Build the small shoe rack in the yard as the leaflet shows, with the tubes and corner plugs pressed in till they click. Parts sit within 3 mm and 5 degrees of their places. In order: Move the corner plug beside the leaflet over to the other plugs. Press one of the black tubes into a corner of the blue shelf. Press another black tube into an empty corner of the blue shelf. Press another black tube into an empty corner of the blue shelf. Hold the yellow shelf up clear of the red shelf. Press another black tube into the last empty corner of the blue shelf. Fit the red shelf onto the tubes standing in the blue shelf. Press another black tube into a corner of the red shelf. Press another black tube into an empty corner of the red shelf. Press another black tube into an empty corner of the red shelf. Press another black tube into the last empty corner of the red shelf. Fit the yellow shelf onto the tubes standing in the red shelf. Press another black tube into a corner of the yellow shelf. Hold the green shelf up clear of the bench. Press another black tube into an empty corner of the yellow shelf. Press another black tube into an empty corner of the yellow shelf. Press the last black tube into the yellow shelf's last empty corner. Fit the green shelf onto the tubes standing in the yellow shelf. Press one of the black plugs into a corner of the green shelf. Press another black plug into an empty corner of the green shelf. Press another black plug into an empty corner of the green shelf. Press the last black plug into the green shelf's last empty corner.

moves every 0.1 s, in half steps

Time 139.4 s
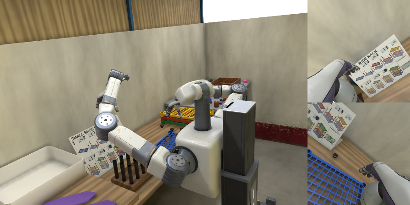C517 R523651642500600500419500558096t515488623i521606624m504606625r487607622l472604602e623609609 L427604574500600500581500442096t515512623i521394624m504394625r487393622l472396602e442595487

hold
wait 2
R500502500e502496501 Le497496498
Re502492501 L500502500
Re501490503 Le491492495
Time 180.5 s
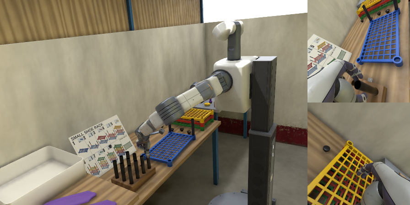C517 R552675753500600500418500557076t515501624i524592625m506592625r490540566l479539560e645621702 L475675563500600500517500401035t515478625i524428625m507429626r490460566l479461559e511581480

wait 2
L503502499t500494500i499505500m500506500
L503504499
Li500505500m500506500
L500502500t500495500i500505500m500506500
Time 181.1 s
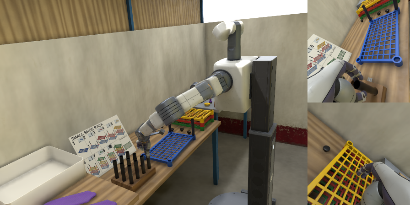C517 R552675753500600500418500557076t515501624i524592625m506592625r490540566l479539560e645621702 L475675563500600500517500401024t515473625i523433625m507434626r490460566l479461559e511581480

Lt500495500i500505500m500506500
Li500505500m500506500
Lt499500500i500505500
L500496500t500496499i500502500m500503499
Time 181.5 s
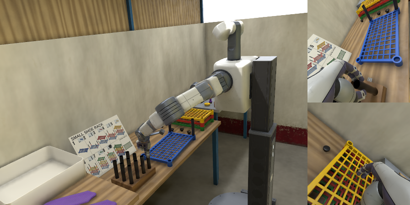C517 R552675753500600500418500557076t515501624i524592625m506592625r490540566l479539560e645621702 L475675563500600500517500401017t515471625i524438626m507439626r490460566l479461559e511581480

L500478500t501486496i499504498m499506497r500500498l500500499
L500452500t502478493i499507497m499509496r500500497l500500497
L500422504t502477492i498509497m499510495
L498404512t502478492i498511497m500511495r500500497
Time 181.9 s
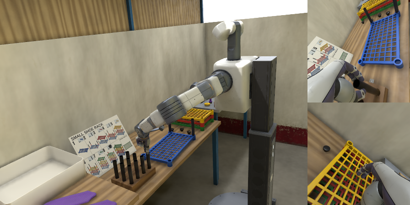C517 R552675753500600500418500557076t515501624i524592625m506592625r490540566l479539560e645621702 L475667563499600500517500401014t516468624i524438625m506440626r490460564l479461557e514579478

L492418535r500500497l501499498
L485446560i498511496l501499498
L477482590498502499500m499511495r500500497l501499498e444512556
L471508605l500500498e427514581
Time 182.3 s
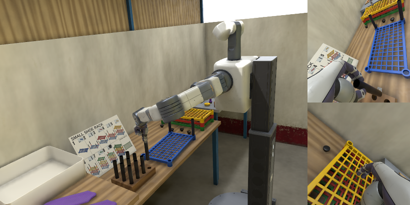C517 R552675753500600500418500557076t515501624i524592625m506592625r490540566l479539560e645621702 L473656573500600500517500401014t516468624i523438625m507440626r490460561l479460554e510579481

L470522616500502500500r500499497l500500498e427522594
L471524614e435524597
L474526612502502501500r500499498l500499498
L473524606
